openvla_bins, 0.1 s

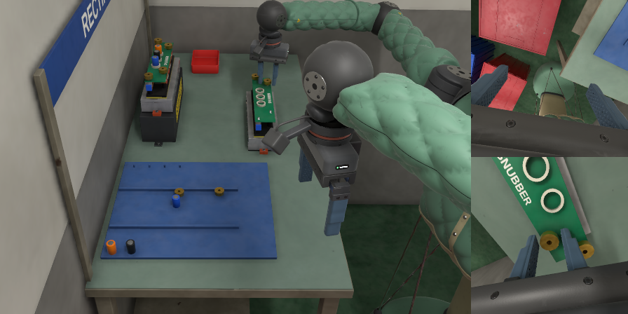R 100 -240 1563, -2 80 60, -97 -15 17, 32. L 125 64 755, -1 79 61, -21 -60 78, 110. Base. Camera 876, 2 -79 -61

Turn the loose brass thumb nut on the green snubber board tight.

128 128 128 129 95 103 75 128 128 128 128 128 128 255 128 128 128
